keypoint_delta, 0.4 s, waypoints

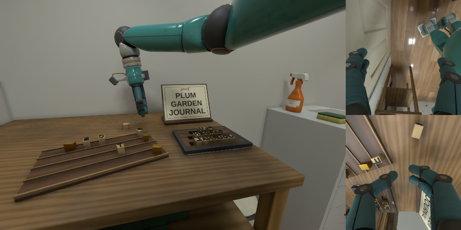R -108 126 505, 16 99 -3, -19 6 98, 20, tips 0 -19 146, 12 18 146, -12 18 147. L -301 -75 -274, -1 100 1, 96 1 27, 126, tips 0 75 145, 12 -74 147, -12 -74 147. Base. Head -46 16. Camera 201, 0 27 96, 100 0 0

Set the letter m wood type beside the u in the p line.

R498502502502501496501501505t500500500i500501501m500500500 L498500504501500498501501498 B530483560
